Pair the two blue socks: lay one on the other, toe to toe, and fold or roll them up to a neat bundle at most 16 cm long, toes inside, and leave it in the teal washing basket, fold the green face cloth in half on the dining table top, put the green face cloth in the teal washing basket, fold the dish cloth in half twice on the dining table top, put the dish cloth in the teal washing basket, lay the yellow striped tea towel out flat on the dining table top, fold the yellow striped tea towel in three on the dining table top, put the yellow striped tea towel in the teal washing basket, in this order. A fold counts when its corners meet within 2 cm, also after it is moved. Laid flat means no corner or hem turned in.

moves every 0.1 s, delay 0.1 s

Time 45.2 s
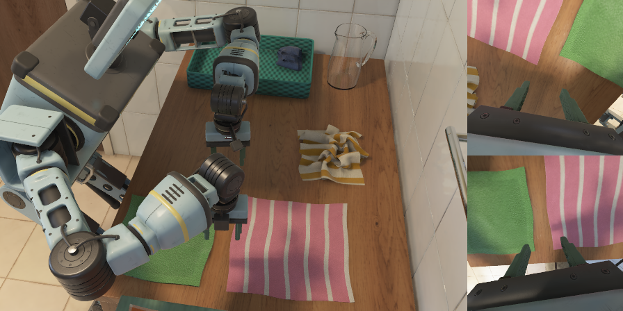C544 R492727416500600504600500500060e432681368 L493727474500600501400500497061e503667553

R502500501500497499500 L493499479499499500500
R501500501 L497500493
hold
hold
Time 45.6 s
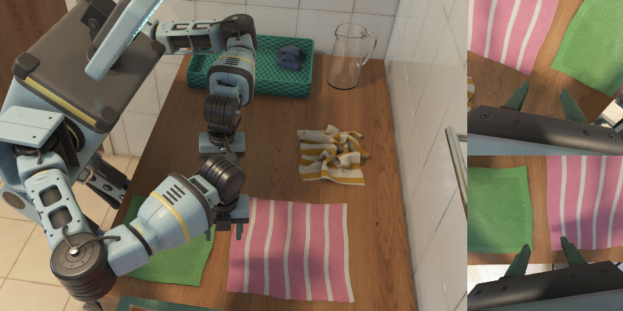C544 R493727416500600504600500504060e432682368 L490727466500600500400500496061e501667542

B497501497
B487503485
B472506467
B459509451
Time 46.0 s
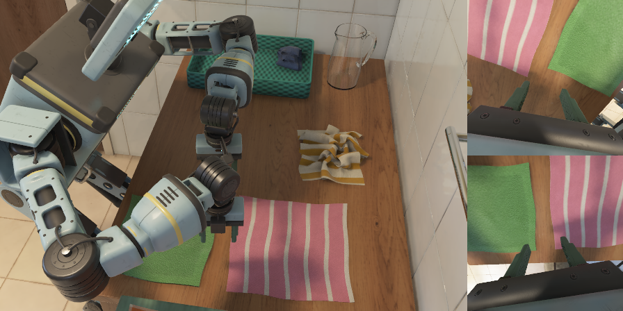C544 R490727415500600504600500502060e427682368 L488727465500600500400500498061e500667541

B453510445
B455510447
B464508458
B479505475
